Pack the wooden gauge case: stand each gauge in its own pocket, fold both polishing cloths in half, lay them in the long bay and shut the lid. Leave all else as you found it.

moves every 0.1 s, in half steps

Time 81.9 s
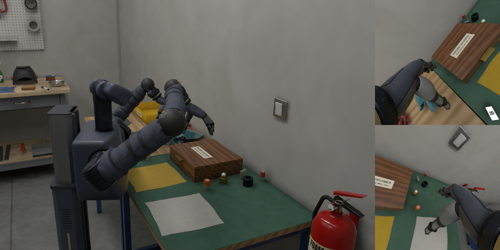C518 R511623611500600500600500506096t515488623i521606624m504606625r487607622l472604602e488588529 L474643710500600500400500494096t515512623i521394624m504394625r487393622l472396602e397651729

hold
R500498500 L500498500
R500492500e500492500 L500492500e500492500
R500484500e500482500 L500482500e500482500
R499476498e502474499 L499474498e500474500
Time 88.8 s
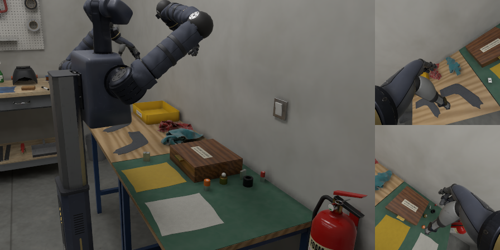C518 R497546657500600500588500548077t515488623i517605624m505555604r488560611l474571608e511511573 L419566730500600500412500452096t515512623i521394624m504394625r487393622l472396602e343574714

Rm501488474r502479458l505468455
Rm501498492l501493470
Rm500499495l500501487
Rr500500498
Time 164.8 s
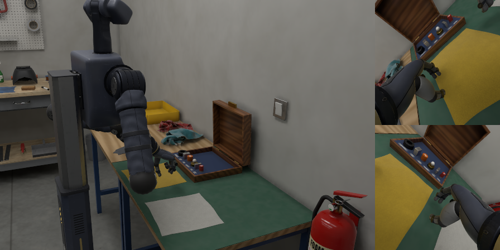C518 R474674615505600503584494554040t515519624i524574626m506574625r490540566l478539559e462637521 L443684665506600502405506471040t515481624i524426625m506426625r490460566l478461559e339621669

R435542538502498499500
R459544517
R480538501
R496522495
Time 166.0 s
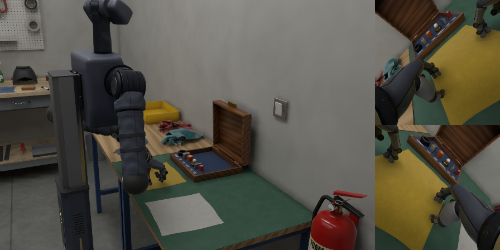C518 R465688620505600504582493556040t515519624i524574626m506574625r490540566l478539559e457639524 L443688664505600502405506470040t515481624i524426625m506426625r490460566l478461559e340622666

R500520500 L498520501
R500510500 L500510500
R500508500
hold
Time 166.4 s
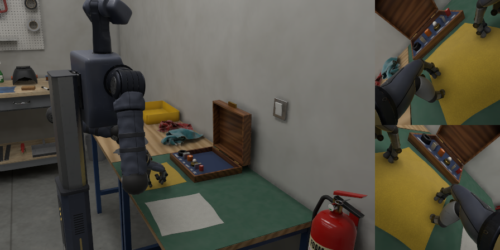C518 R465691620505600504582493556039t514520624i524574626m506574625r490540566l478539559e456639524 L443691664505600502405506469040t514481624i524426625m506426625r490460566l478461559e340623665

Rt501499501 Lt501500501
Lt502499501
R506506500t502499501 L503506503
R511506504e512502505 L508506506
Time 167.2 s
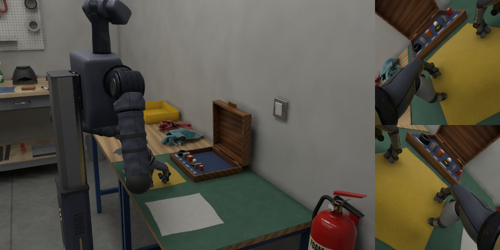C518 R469691622504600503582495556050t516509625i524574626m506574625r490540566l478539559e460640526 L447691666505600502405505469049t516490625i524426625m506426625r490460566l478461559e344626668

R534506515t501514499 L531506518t501486499
R529506512t500516499 L525506513t500485499
Rt500517498 L515506508t500484499
R511506504t499517498 Lt500486498
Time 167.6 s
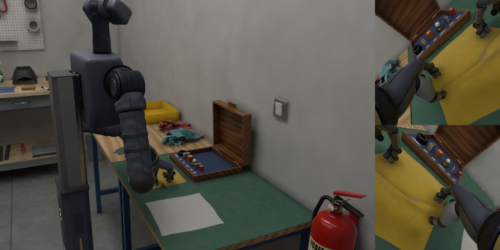C518 R473691624504600503582495556046t516513625i524574626m506574625r490540566l478539559e462640528 L452691668504600501405505469044t516485625i524426625m506426625r490460566l478461560e348628669

Rt499515498 Lt500486498
Lt500488498
hold
Rt500505499
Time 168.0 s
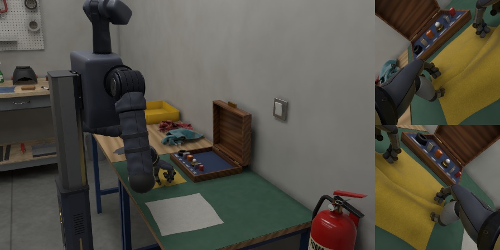C518 R474691624505600504582494556034t515525624i524574626m506574625r490540566l478539559e462640528 L452691668505600502405505469036t516476624i524426625m506426625r490460566l478461560e348628669

R503504500497500500500t500503500 L503502503t499495499
R504502502495500504500t500501500 L505502503498500504500t499497500
R504502502495500507500t499499500 L504502502497500508500t499499500
Rt499498500 Lt499501501
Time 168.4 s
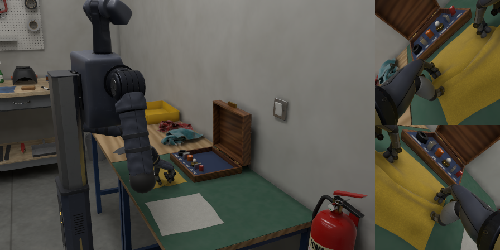C518 R474691624503600502583497556033t515526624i524574626m506574625r490540566l478539559e462640529 L452691668503600501405503469033t515474623i524426625m506426625r490460566l478461560e350629670

Rt499497501 L500500500t500503501
Rt500500501i500497500m500499500 Lt500499500i500502500m500501500
R500500500t500502501i500494500m500495500 Lt500497500i500505500m500505500
Rt500503500i500493499 Li500505500
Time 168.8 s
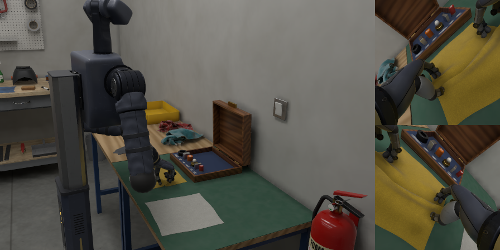C518 R474691624502600501583498556031t515526624i524571626m506573625r490540566l478539559e463640529 L452691668501600500405501469031t515474624i524427625m506428625r490460566l478461560e350629671

Rt500504500i500494500m500495500 Li500505500m500505500
Rt500504500i500494500m500495500 Lt500497500i500506500m500505500
Rt500504500m500495500 Lt500497500i500506500m500505500
Rt500505500i500494500m500495500 Lt500497500i500506500m500505500
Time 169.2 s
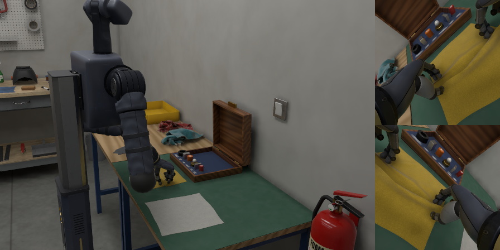C518 R474691624501600501583498556023t515527625i524564626m506566625r490540566l478539559e462640529 L452691668501600500405501469022t515472624i524434626m506434625r490460566l478461560e350629671

Rt500506500i500494500m500495500 Lt500496500i500506500m500505500
R503502500t500507499i500494499m500495500 Lt500496500i500506500m500505500
Rt500506499i500494500m500495500 Lt500495500i500506500m500505500
Rt500502499i500495500m500495500 Lt500494500i500506500m500505500
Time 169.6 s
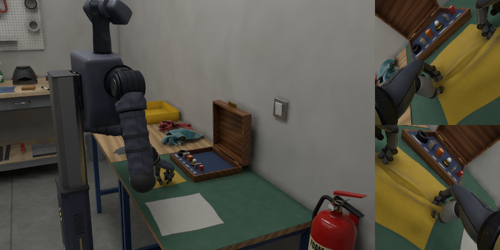C518 R474691624501600501583498556013t515531625i524557625m506560625r490540566l478539559e462640529 L452691668501600500405501469015t515471625i524441626m506440626r490460566l478461560e350629671

Ri499495500m500495500 L501502502t500493500i500507500m500506500
Ri499494500m500495500 Lt500492499i500507499m500506499
Ri500494499m500495500 Lt500496499i499508499m500507499
Ri500494499m500495500 Li499506499m500507499
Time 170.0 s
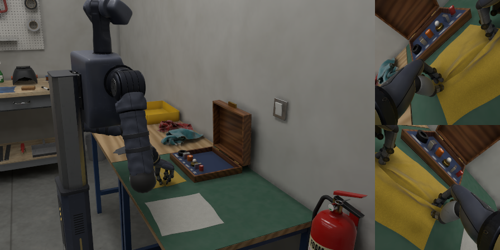C518 R474691624502600501583498556007t515530624i524550625m506554625r490540566l478539559e463640529 L452691668502600500405502469004t515466625i524449625m506445626r490460566l478461560e350629671

Rm500495500
Rm500495500 Lm500506499
Rt500506499m500498499 Lt500495499m500502499
Rt500510498i499499499m500498498r500500498l501500498 Lt500491498i500501500m500502499r500500497l501500498
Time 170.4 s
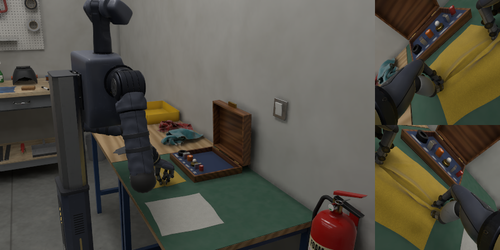C518 R474691624502600501583498556002t515530625i523545624m506548625r490540566l478539559e463640529 L453691668502600500405502469000t515466625i523454624m506450625r490460566l478461560e350629671

Rr500500497 Lm500502499
Rl501500497 Lm500502499r500500497l501500497
Rm499498500r500500497 Li499502499r500500497
Rr500500497l500500498 Lr500500497l500500498
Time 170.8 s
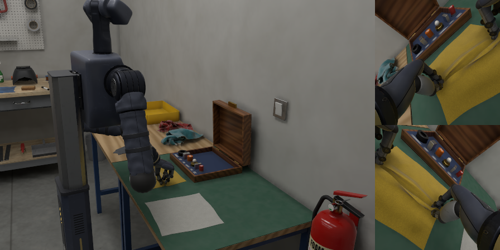C518 R474691624502600501583498556000t515532624i523545624m507548624r490540563l479539557e463640529 L452691668501600500405501469000t515462624i523453625m506451624r490460563l479461557e350629671

R500496500l500501498 L501494502502500499500l500500498
R500488500502500499500r500501498 L502484499r500499498l500499498
R500480500i500499500l500501499 L502468499500500497500
R498472501502500499500l500501499 L500452497500500497500l500499499
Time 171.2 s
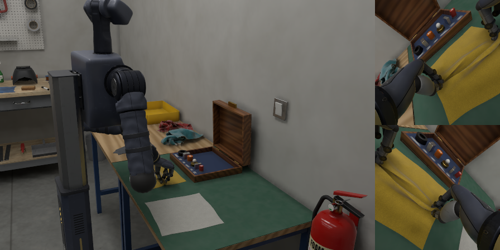C518 R475689624502600501583497556000t515532624i523545624m506547625r490541560l479540554e462640529 L453687668503600501405503469000t515461624i523453624m506451624r491459560l479460554e349628671

R498462501500500497500r499501499e507498502 L499448498r499499499
R498454501 L502454499
R500458503 L502472499
R500470503 Li500501500
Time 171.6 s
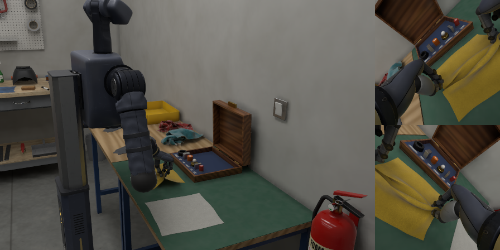C518 R474681625504600502583496556000t515533624i523546624m506547625r490542559l478541553e463640530 L453678668503600501405503469000t515461624i523453624m506451624r490459559l478459554e348627672

R500482500 L500498500i500499500
hold
Lt501497499r500500501
Ll500500501
hold
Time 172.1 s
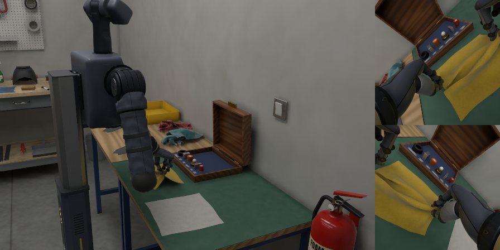C518 R474678625504600502583496556000t515533624i523546624m506547625r490542559l478541553e463640530 L453678668503600501405503469000t514462624i523453624m506451624r490459560l478459554e348627672

Ll501501501
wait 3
Lt501497499i501495502m500499500r500500501
Lt501505500i502489502m500491501r500500502l500500501
Lt501516501i502479502m501479502r500500503l500501503
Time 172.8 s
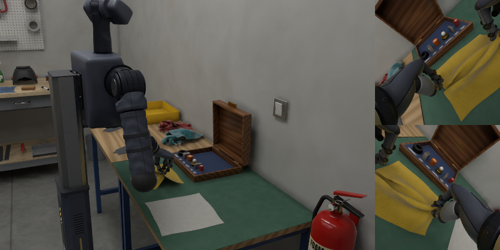C518 R474678625503600502583496556000t515533624i523546624m506547625r490542559l478541553e463640530 L453678668503600501405503469001t515463624i524448626m506446625r490459561l479460556e348627672

Lt500522501i501475500m500476501r500499503l500501504
Li500479498m500481500r500500502
Lr500500502
hold
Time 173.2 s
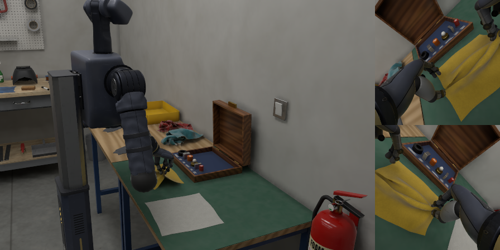C518 R474678625503600502583496556000t515533624i523546624m506547625r490542559l478541553e463640530 L453678668503600501405503469043t515483625i524424625m507424625r490459564l478461559e348627672

hold
Lr500501501
hold
L502506499r500501501e501500504
L500518494e503502500
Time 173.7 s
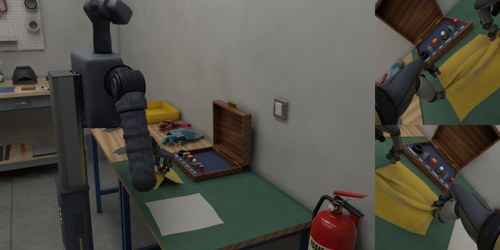C518 R474678625504600502583496556000t515533624i523546624m506547625r490542559l478541553e463640530 L453679668503600501405503469046t515484625i524423625m507423625r490460566l478461559e348627673

L499528493
L499534493
L499534496500500503500
L499532496
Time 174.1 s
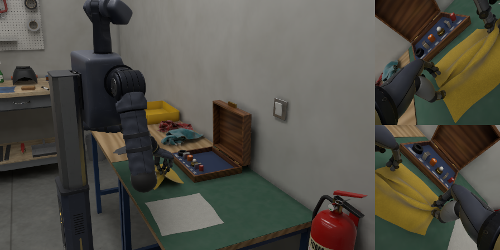C518 R474678625504600502583496556000t515533624i523546624m506547625r490542559l478541553e463640530 L453686667502600501405502469046t515484625i524423625m507423625r490460566l478461559e349628671

L499530498500500500500
L500528500
L500522500
hold
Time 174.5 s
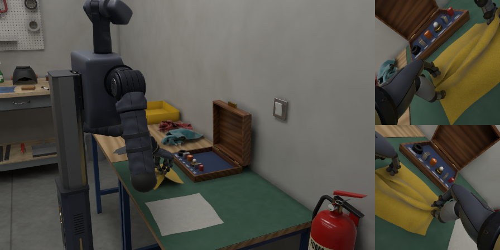C518 R474678625504600502583496556000t515533624i523546624m506547625r490542559l478541553e463640530 L453691666502600501405502469046t514484625i524423625m507423625r490460566l478461559e350629669

L500504500
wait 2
Lt501495500i499505500m500505500
hold
Li500505500m500505500
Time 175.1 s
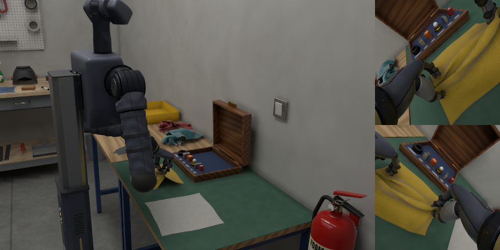C518 R474678625504600502583496556000t515533624i523546624m506547625r490542559l478541553e463640530 L452691666502600501405502469041t514483625i524427625m507427625r490460566l478461559e350629669

Lt501494500i500505500m500505500
Li500505500m500505500
Lt501494500i500505500m500505500
Lt501498499i500505500m500506500
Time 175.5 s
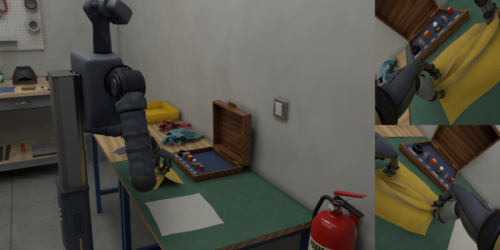C518 R474678625504600502583496556000t515533624i523546624m506547625r490542559l478541553e463640530 L452691666502600501405502469035t514482625i524433625m507432626r490460566l478461559e350629669

Li500505500m500506500
Li500505500m500506500
Li500505500m500506500
Li500505500m500506499
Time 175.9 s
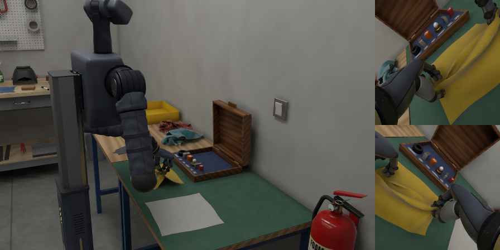C518 R474678625503600502583496556000t515533624i523546624m506547625r490542559l478541553e463640530 L453691666502600501405503469028t515481624i524439625m507437626r490460566l478461559e350629669

Li500505500m500504499
Li500505500m500501499
Li500506500
Li500507500
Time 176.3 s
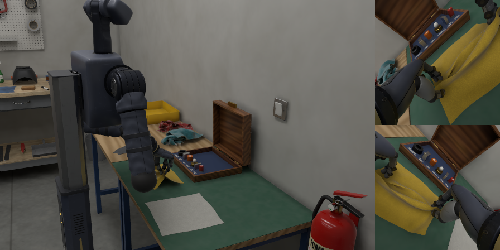C518 R474678625503600502583496556000t515533624i523546624m506547625r490542559l478541553e463640530 L453691667503600501405503469024t515480624i524443626m507439625r490460566l478461559e350629669

Li500508499
Lt500496500i499504498m499501500
Lt500491499i498505497m499503499r500500498l500500499
Li498504498r500500497l501500497
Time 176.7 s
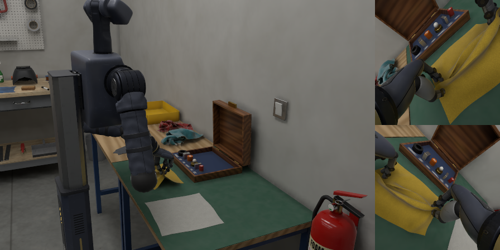C518 R474678625503600502583496556000t515533624i523546624m506547625r490542559l478541553e463640530 L453691666502600501405503469018t515477624i524448625m506440625r490460566l478461559e350629669

Lm500503499
Lm500503500r500500497l501499497
Lt500498500i500503500r500500497
L498498501m500502500l500499498
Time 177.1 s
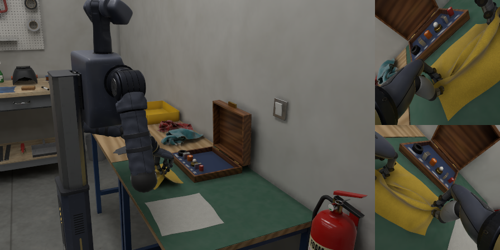C518 R474678625503600502583496556000t515533624i523546624m506547625r490542559l478541553e463640530 L453691666502600501405502469010t515471623i523450625m506443625r490460562l479460555e350629669

L497492500t500498500i500503499m500503499r500499498
L500482500t500497500i499504499m500503499l500499499
L501474502500500497500
L503468503m500502500r500499499
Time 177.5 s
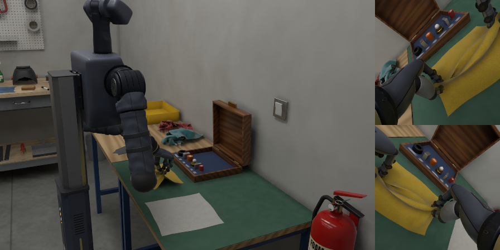C518 R474678625503600502583496556000t515533624i523546624m506547625r490542559l478541553e463640530 L452688667503600501405503469004t515469623i523454624m506446624r490459560l479459554e349628670

L503462503t500498500i500502499
L503458503
L501462504t500497500m500501500
L501472504
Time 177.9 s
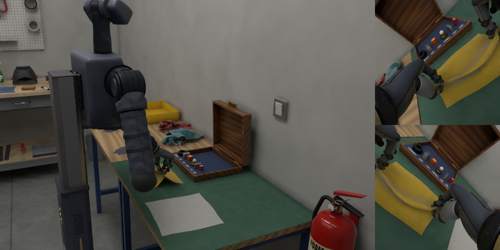C518 R474678625503600502583496556000t515533624i523546624m506547625r490542559l478541553e463640530 L453679667503600501405503469002t515468624i523454624m506447624r490458559l479459554e348627672

Lm500502500
Lt500497499
hold
hold
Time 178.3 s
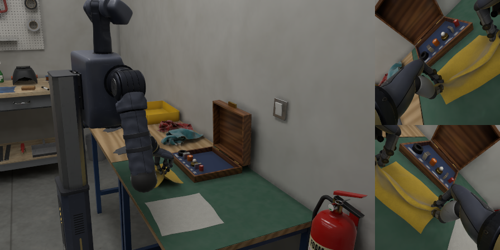C518 R474678625503600502583496556000t515533624i523546624m506547625r490542559l478541553e463640530 L453678668503600501405503469001t515468624i523454624m506449624r490458559l479459554e348627672

R510488505 L510488505
R519472510 L521472508
R536452517 L536452517t500498500
R548436522e537500534 L547436523
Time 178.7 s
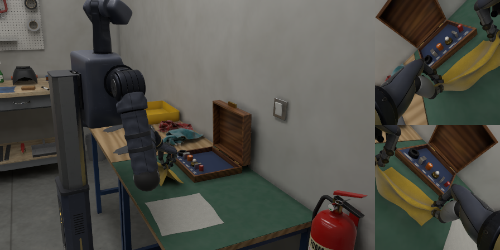C518 R480670627504600502583496556000t515533624i523546624m506547625r490542559l478541553e466641533 L458670670503600501405504469001t515468624i523454624m506449624r490458559l479459554e353629675

R554428525t501506499r500500501l500499501e544498541 L553428528
R555426526e544496547 L556426528r500500501
R556428528e543496553 L558426529l500501501
R560430530 L560430532
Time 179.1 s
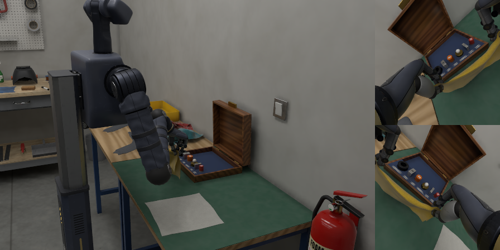C518 R492655633503600502583496556000t515533625i523546624m506548625r490541560l478540554e475640543 L470655676503600501405504469001t515468624i523454624m506449624r490459560l478460554e369634682

R567436537502502499500l501500500 L568438539502502499500
R573448545503502495500 L576446545502502496500
R580468547505502493500 L585466548503502492500
R586486547508502491500 L589484550504502489500
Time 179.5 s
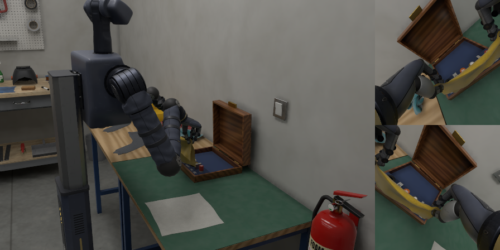C518 R506646641506600503583493555000t515533625i523546624m506548625r490542560l479540554e484637555 L485646685506600502405507470001t515468624i523454624m506449624r490459560l478460555e388636689

R586498547508502488500e537480521 L588498546504502486500
R581502544508500488500 L582504545504500486500
R562504531506500492500 L561506534504500489500
R538504520505500493500 L540504521503500492500
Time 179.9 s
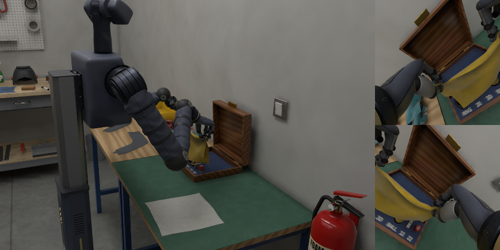C518 R523646651513599508583485554000t515533625i523546624m506548625r490542560l479540554e490633559 L502646694514599504405515471001t515468624i523454624m506449624r490459560l478460555e399634691

R518502511 L519502510
L504500502500500497500
R499500498
hold
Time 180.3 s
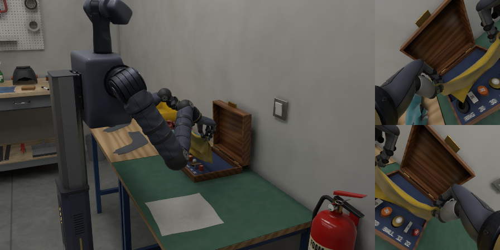C518 R525646652515598509582482554000t515533625i523546624m506548625r490542560l479540554e491633559 L505646696516599505406517471001t515468624i523454624m506449624r490459560l478460555e401634691

hold
hold
hold
hold
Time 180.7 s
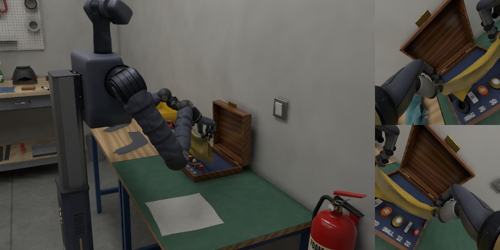C518 R525646652515598509582482554000t515533625i523546624m506548625r490542560l479540554e491633559 L505646696517599505406517471001t515468624i523454624m506449624r490459560l478460555e400634691

hold
hold
hold
hold
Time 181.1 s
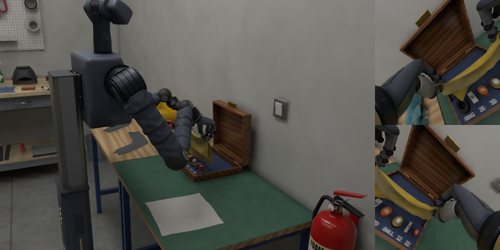C518 R525646652515598509582482554000t515533625i523546624m506548625r490542560l479540554e491633559 L505646696516599505406517471001t515468624i523454624m506449624r490459560l478460555e400634691

hold
hold
hold
hold
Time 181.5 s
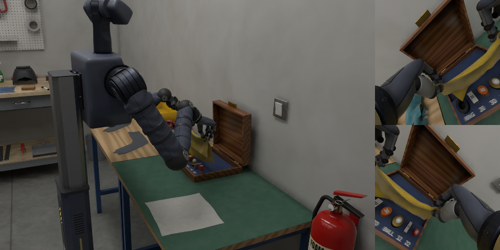C518 R525646652515598509582482554000t515533625i523546624m506548625r490542560l479540554e491633559 L505646696516599505406517471001t515468624i523454624m506449624r490459560l478460555e400634691

hold
hold
hold
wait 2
R507500508 L511500509
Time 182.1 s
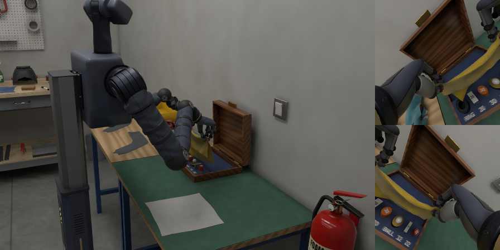C518 R525646652515598509582482554000t515533625i523546624m506548625r490542560l479540554e491633559 L505646696516599505406517471001t515468624i523454624m506449624r490459560l478460555e400634691

R510500515 L520502517
R513510518 L527512522
R510524515 L524524519
R501540507 L511538509
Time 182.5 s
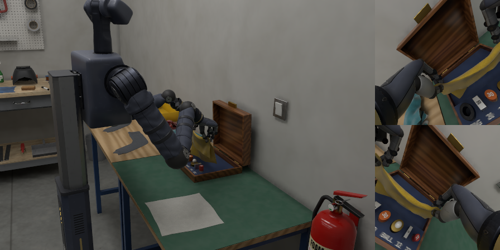C518 R528648655515598509582483554000t515533625i523546624m506548625r490542560l479540554e491633562 L510649700516599505406517471001t515468624i523454624m506449624r490459560l478460555e404634692

R493550498 L497548500
R493550495 L495550497
R499546498 L502546499
R504538502 L508538503
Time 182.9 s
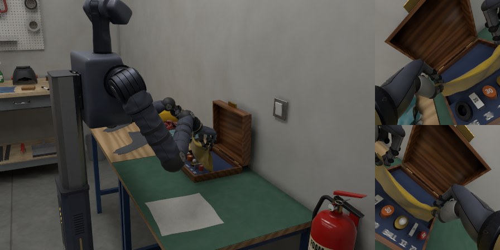C518 R527659655515598509582482554000t515533625i523546624m506548625r490542560l479540554e488635559 L510659700516599505406517471001t515468624i523454624m506449624r490459560l478460555e401635689

R507530505 L508530506
R505516503 L505516503
hold
hold
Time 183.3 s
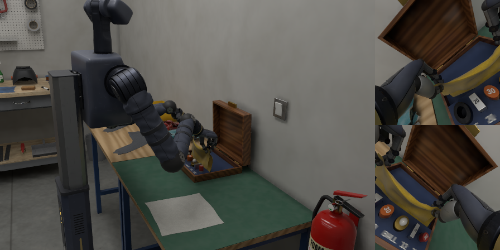C518 R528663656515598509582482554000t515533625i523546624m506548625r490542560l479540554e487635559 L511663700516599505406517471001t515468624i523454624m506449624r490459560l478460555e402636688

hold
L500500500
hold
hold
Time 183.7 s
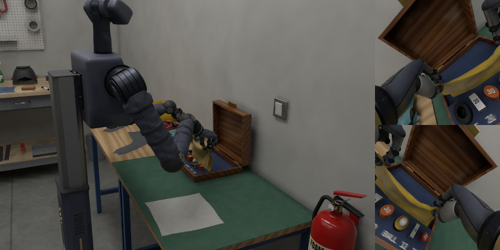C518 R528663656515598509582482554000t515533625i523546624m506548625r490542560l479540554e487635559 L511663700516599505406517471001t515468624i523454624m506449624r490459560l478460555e401636688

hold
hold
hold
R502502499 L500502500
R502506496e506498495 L500512494
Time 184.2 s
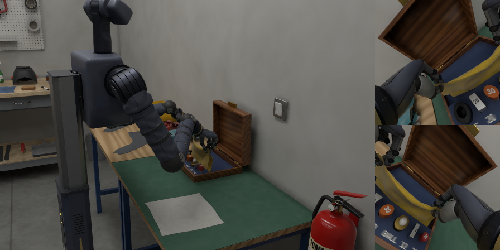C518 R528663655515598509582482554000t515533625i523546624m506548625r490542560l479540554e487635559 L511663700516599505406517471001t515468624i523454624m506449624r490459560l478460555e401636688

R503510492 L502522487
R508514491 L504530483
R512520492 L508534485
R525530502 L519536497
